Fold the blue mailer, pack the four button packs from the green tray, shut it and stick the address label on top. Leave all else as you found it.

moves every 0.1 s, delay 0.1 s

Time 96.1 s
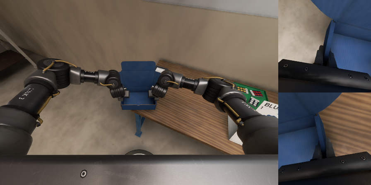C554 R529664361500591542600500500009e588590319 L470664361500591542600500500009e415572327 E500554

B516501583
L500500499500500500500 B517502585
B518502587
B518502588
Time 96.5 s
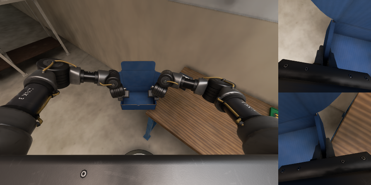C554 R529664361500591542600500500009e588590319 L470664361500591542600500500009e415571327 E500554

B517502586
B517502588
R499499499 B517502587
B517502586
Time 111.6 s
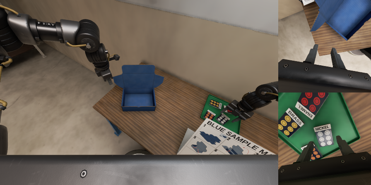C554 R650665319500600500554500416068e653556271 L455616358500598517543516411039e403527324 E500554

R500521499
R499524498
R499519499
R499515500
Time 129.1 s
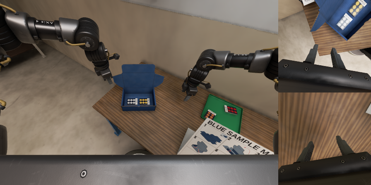C554 R587648349500600500488500401067e626549309 L455615358500598517543516411039e403526324 E500554

R571501489500505500500e537497465
R572501489500506499500e532497467
R571501489500506499500e527497469
R571502489500505500500e524498471
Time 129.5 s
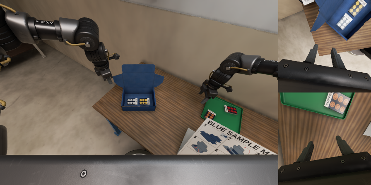C554 R611648345500600500482500402067e637548299 L455615358500598517543516411039e403526324 E500554

R571502489500505500500
R573501489500505500500
R572501489500506499500
R573503488500506499500
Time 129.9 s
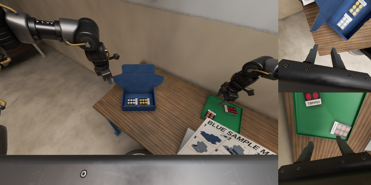C554 R639649341499600500476500403067e645548288 L455615358500598517543516411039e403526324 E500554

R569506489500505499500
R557518491500504500500
R543529495501503499500
R523534497500502499500
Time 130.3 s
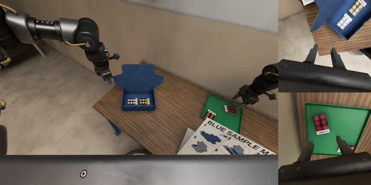C554 R668654336499600500468500405067e645555287 L455615358500598517543516411039e403526324 E500554

R508530499
R499519501
hold
hold
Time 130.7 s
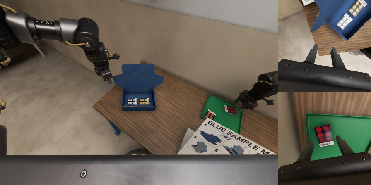C554 R672663335500600500467500406067e643561290 L455615358500598517543516411039e403526324 E500554

R500500499
hold
R500506500
R500516500500499500500
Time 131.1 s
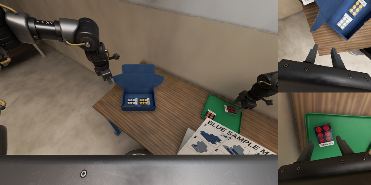C554 R672664336500600500467500406067e643562290 L455615358500598517543516411039e403526324 E500554

R500522499
R500521500
R500517500
R499513500
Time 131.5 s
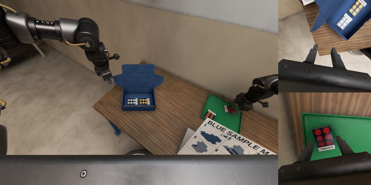C554 R672670335500600500468500405067e640567292 L455615358500598517543516411039e403526324 E500554

R499509500
hold
R500501500
hold
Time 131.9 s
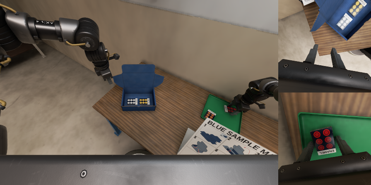C554 R672675335500600500468500405067e638570293 L455615358500598517543516411039e403526324 E500554

R500500500500500500483
hold
hold
hold
hold
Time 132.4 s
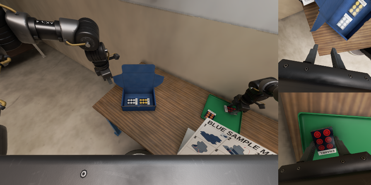C554 R672675335500600500468500405054e638570293 L455615358500598517543516411039e403526324 E500554

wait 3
R500485500
R500468500
R497448501
R488440501500499500500
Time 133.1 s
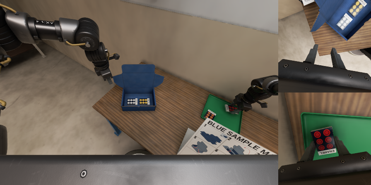C554 R672669335500600500468500405054e641566291 L455615358500598517543516411039e403526324 E500554

R468446504500497500500
R447461507500496500500
R432480510499495501500
R426493511499495501500e495492510
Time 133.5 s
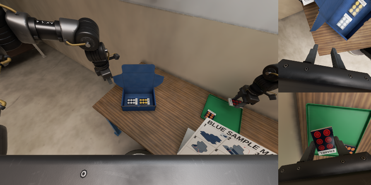C554 R661650338501600501471501404054e647552284 L455615359500598517543516411039e403526324 E500554

R424499512499494501500e489497518
R424500511500494500500e486497523
R423499512500494501500
R424499511500495501500
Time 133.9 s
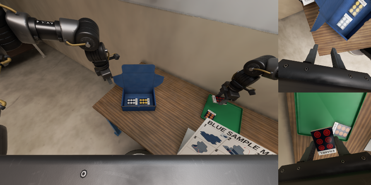C554 R629648342501600500479500402054e642549292 L455615358500598517543516411039e403526324 E500554

R425500511500495501500
R425500511500495500500e467502537 Le500500500
R424499512500494500500e461500540
R425499512500494500500e457502539
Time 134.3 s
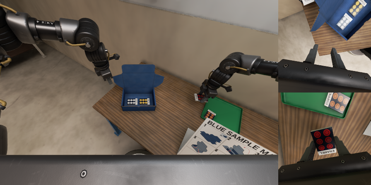C554 R599648347500600500486500401054e630550306 L455615358500598517543516411039e403526324 E500554

R424499511500494500500e453504537
R425499511500495501500e450504535
R424499511500495501500e445502533
R425499511500495501500
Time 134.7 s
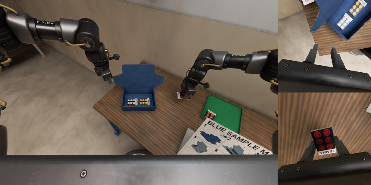C554 R574647351500600500492500400054e616552317 L455615358500598517543516411039e403526324 E500554

R425499510500495500500
R425499508500496500500
R424500504500497500500
R425500501e432498513
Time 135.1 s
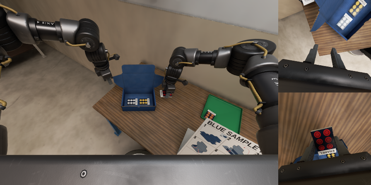C554 R544647355500600500499500400054e592553328 L455616358500598517543516411039e403526324 E500554

R425501499e428494509
R425500499e426496504
R424500497e428504497
R427503497e427507492
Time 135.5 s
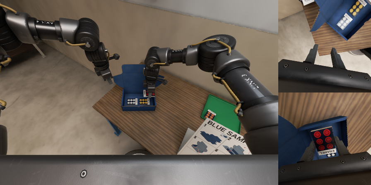C554 R511648355500600499500499400054e557553331 L455615358500598517543516411039e403526324 E500554

R439518497
R454534499
R475548499
R490551501
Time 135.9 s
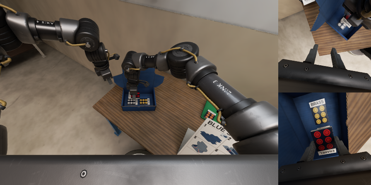C554 R489656355500600499500499400054e534562326 L456615358500598517543516411039e404526324 E500554

R501543501
R502530500
R502514500
hold
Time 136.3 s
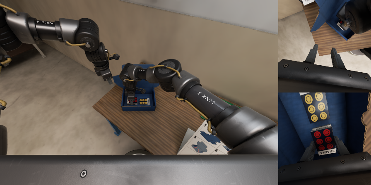C554 R487671355500600500500500400054e530572322 L455615358500598517543516411039e403526324 E500554

R500500500
hold
hold
R501500500500500500510
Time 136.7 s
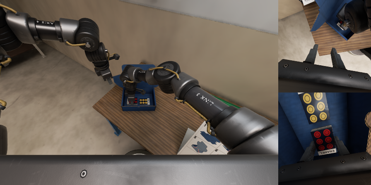C554 R488672355500600500500500400054e530572322 L455615358500598517543516411039e403526324 E500554

hold
hold
hold
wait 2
R500486500
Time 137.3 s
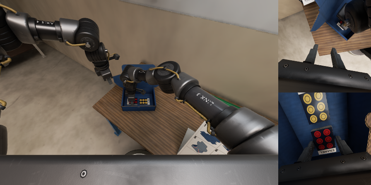C554 R488672355500600500500500400064e530572322 L455615358500598517543516411039e403526324 E500554

R500470500
R502452501
R508445500
R529455501
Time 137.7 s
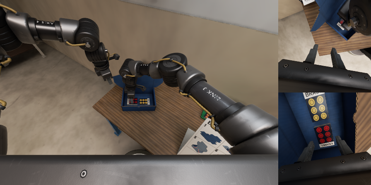C554 R489656355500600500500500400064e536561326 L456615358500598517543516411039e403526324 E500554

R552473501
R569489502
R573494502500500500503
R574497502e569491503
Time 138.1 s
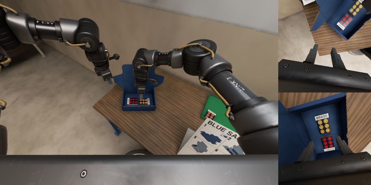C554 R508649355500600500500500400064e555556331 L456615358500598517543516411039e403526324 E500554

R571497501499499500500
R570497498499497500500
R571498494499495500500
R572500489500491499500
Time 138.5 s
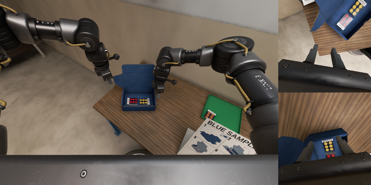C554 R536647355500600500503500400067e582553330 L456615358500598517543516411039e404526324 E500554

R570501484500488499500e560492480
R569501479500485500500e561491475
R567501477500484500500e559492471
R567502476500483500500e557494467
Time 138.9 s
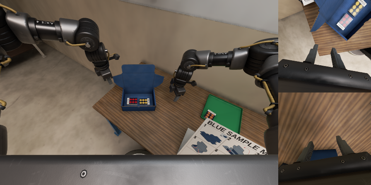C554 R563648349500600500519501402067e606550322 L455615358500598517543516411039e403526324 E500554

R566502476500482500500
R567503476499482500500
R568503476499482500500
R567502476500483499500
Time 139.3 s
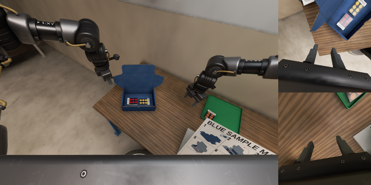C554 R593649338499600500545500411067e632548304 L455616358500598517543516411039e403526324 E500554

R567502476500483499500e540497454
R566503476500482500500
R565507477500483500500
R553519480500486500500
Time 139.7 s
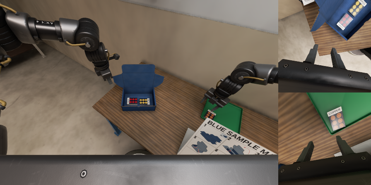C554 R615650330499600500562501422067e644547290 L455615358500598517543516411039e403526324 E500554

R540531486500490499500
R521534493500494499500
R508528498
R500516500
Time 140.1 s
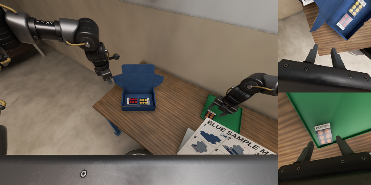C554 R629662325500600500571500430067e648553282 L455615358500598517543516411039e403526324 E500554

R499506500
hold
hold
hold
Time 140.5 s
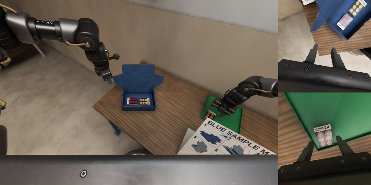C554 R629664325500600500571500430067e648554282 L455615358500598517543516411039e403526324 E500554

R499511499
R499521498500501500500
R499524498
R500519500e497514502
